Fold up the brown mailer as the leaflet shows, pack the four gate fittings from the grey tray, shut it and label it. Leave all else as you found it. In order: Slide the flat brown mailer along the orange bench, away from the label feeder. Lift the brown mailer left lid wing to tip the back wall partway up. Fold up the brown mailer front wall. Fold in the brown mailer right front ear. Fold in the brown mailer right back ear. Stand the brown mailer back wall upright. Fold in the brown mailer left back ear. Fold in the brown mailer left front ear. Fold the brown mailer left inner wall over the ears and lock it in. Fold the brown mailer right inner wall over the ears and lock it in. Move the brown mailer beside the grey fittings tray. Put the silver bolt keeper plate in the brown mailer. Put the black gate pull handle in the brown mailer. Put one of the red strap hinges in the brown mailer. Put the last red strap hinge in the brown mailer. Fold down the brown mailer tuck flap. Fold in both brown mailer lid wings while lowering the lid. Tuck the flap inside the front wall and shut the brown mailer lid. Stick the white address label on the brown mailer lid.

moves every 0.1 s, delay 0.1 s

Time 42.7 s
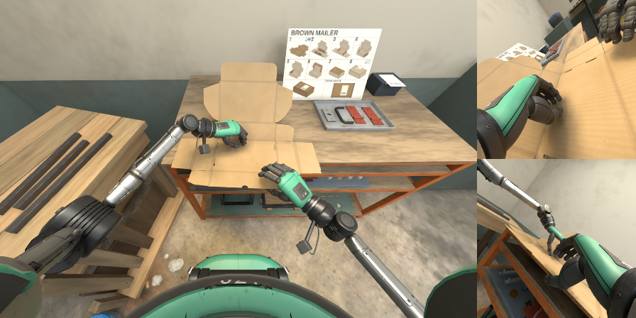C554 R523610311448566555455425548049t516512625i521577625m504577625r488577622l473579609e597584200 L501617353533593513413535465009t514463622i521439625m504439625r487438622l473437609e423583268 E500546

R496477518494499495500t498507499e565444579 Lt492536502
R499483519494500495500t499509499e546444573 Lt493535502
R502487521494501494500t499510499e528452558
R503490524494501494500t499511499e513465546 Lt494534502
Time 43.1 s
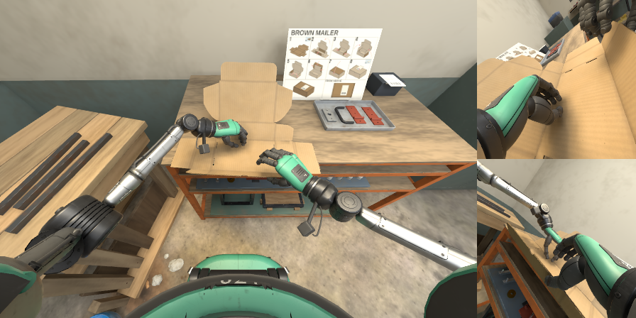C554 R522602316453573549450432554050t516512625i521577625m504577625r488577622l473579609e621565228 L501617353533594514413535465010t514464623i521439625m504439625r487438622l473437609e423583268 E500546

R502492528494500493500t498511499e505475539
R501494528494500494500t497511499e501480534 Lt496534502
R500498526495500495500e499482531 Lt497533503
R499500523496499496500t496508499e498480530
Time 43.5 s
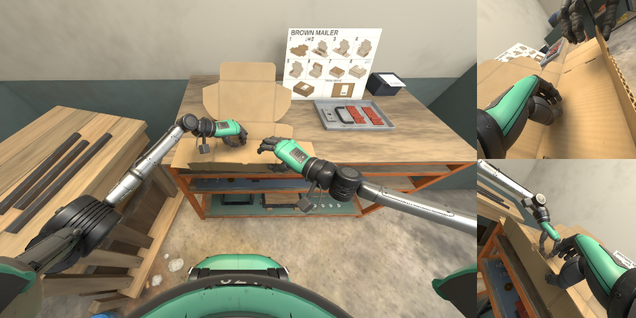C554 R523600325459581543446441560045t517517624i521577625m504577625r488577622l473579609e624554245 L501617353532594514413535465010t513464622i521439625m504439625r487438622l473437609e423583268 E500546

R498502521496499496500t495507499e496477532 Lt498532503
R498503522497499496500e495475532
R500510527497500496500t495506499e491481531 Lt499532504
R500517531497499496500t494505499e488491529 Lt500531504
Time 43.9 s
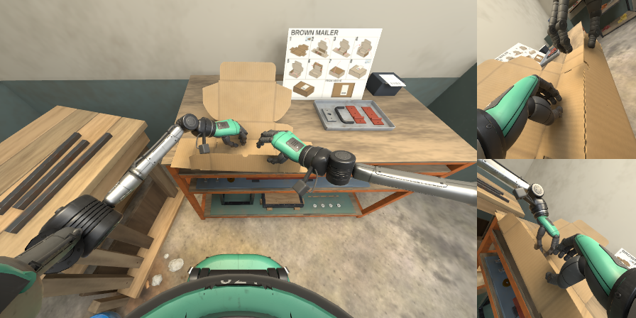C554 R523601332463585538443447563043t517519624i521577625m504577625r488577622l473579609e623545256 L501616353532594514413535465010t513464622i521439625m504439625r487438622l473437609e423583268 E500546

R499515525498499497500e489498521
R498509514t494502499e494501511 Lt500531503
hold
Rt494500500 Lt502532503
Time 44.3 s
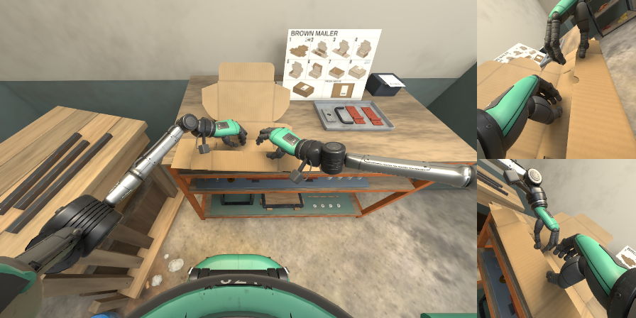C554 R523605338466587536441451564041t516521624i521577625m504577625r488577622l473579609e620542265 L500617354532594514413535465010t512464623i521439625m504439625r487438622l473437609e423583269 E500546

Rt493499500 Lt503532504
R498501499501498502500 Lt504532504
R499491483502496507500t492498500 Lt505532504
R499485472503494510500
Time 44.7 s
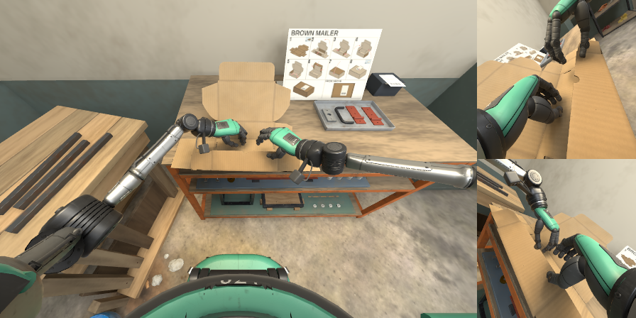C554 R523604337464586536442450564040t514521624i521577625m504577625r488577622l473579609e620541264 L501616354533593514413536465010t513464623i521439625m504439625r487438622l473437609e423583268 E500546

R498488475503494510500t496496500 Lt504533503
R498496485502494507500t499497500 Lt504533503
R496500491501495506500t500498500
R493500491501494506500t501498501
